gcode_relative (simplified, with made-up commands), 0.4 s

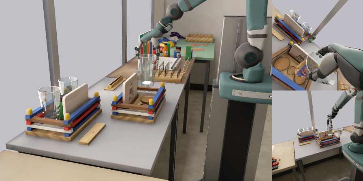R 75 -443 1059, 0 0 -100, 0 -100 0, 74, tips 16 3 125, 24 92 126, 6 92 125. Base. Camera 1290 -167 1312, -91 -25 -32, -27 96 1

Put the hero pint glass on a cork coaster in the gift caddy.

G91 G1 X-2.1 Y-0.6 Z-0.2 A-0.1 B-0.3 C0.1 S58.7
M100 (index) -0.1 -1.0 0.1
M100 (middle) 0.0 -1.1 0.0
M100 (base) -47.5 0.3 -0.7
